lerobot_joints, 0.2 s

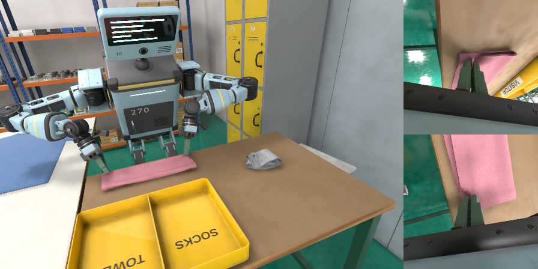R joints 91 80 -75 141 63 -55 -29, 409 -247 825, 39 35 -85, 91 0 42, 3. L joints 116 47 -100 138 -131 65 6, 421 97 827, 40 -34 -85, 90 0 43, 4. Torso joints 344. Base. Camera 1279 -113 1333, -85 29 -43, 35 93 -6
{"right_j1.pos": 91.1, "right_j2.pos": 79.5, "right_j3.pos": -75.0, "right_j4.pos": 141.0, "right_j5.pos": 62.5, "right_j6.pos": -55.3, "right_j7.pos": -28.8, "right_grip.pos": 2, "left_j1.pos": 116.0, "left_j2.pos": 46.5, "left_j3.pos": -100.5, "left_j4.pos": 138.3, "left_j5.pos": -130.6, "left_j6.pos": 65.4, "left_j7.pos": 6.1, "left_grip.pos": 3, "t1.pos": 343.8, "forward.pos": 0.0, "left.pos": 0.0, "turn_left.pos": 0.0}

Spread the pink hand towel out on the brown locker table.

{"right_j1.pos": 91.1, "right_j2.pos": 79.2, "right_j3.pos": -75.0, "right_j4.pos": 141.3, "right_j5.pos": 61.5, "right_j6.pos": -56.1, "right_j7.pos": -27.6, "right_grip.pos": 27, "left_j1.pos": 116.1, "left_j2.pos": 46.3, "left_j3.pos": -100.6, "left_j4.pos": 138.3, "left_j5.pos": -130.9, "left_j6.pos": 66.0, "left_j7.pos": 6.0, "left_grip.pos": 27, "t1.pos": 343.8, "forward.pos": 0.1, "left.pos": 0.1, "turn_left.pos": 0.0}
